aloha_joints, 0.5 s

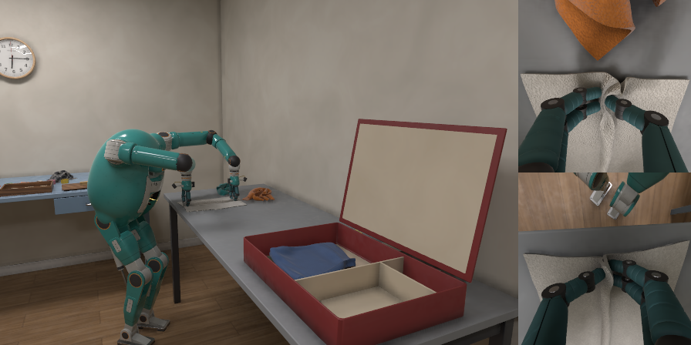R joints 102 11 -88 106 78 -79 -11, 262 118 15, -1 0 -100, -62 78 1, 2, tips 0 -7 139, 12 12 143, -12 11 143. L joints 92 74 -91 99 -90 66 -6, 492 304 16, 0 0 -100, 62 -78 0, 4, tips 0 9 140, 12 -12 143, -12 -12 143. Torso joints 438. Base. Camera 1177 -1871 608, -23 95 -18, 97 24 0
[1.604, 1.283, -1.585, 1.727, -1.564, 1.146, -0.099, 0.03, 0.000, 0.009, 0.140, 0.012, -0.012, 0.143, -0.012, -0.012, 0.143, 1.778, 0.194, -1.534, 1.849, 1.357, -1.387, -0.190, 0.01, 0.000, -0.007, 0.139, 0.012, 0.012, 0.143, -0.012, 0.011, 0.143, 0.438, 0.000, 0.000, 0.000]

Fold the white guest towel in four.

[1.603, 1.282, -1.585, 1.725, -1.564, 1.144, -0.101, 0.18, 0.000, 0.021, 0.145, 0.012, -0.020, 0.146, -0.012, -0.021, 0.147, 1.778, 0.193, -1.534, 1.847, 1.357, -1.387, -0.191, 0.17, 0.000, -0.021, 0.146, 0.012, 0.021, 0.146, -0.012, 0.020, 0.146, 0.438, 0.000, 0.000, 0.000]
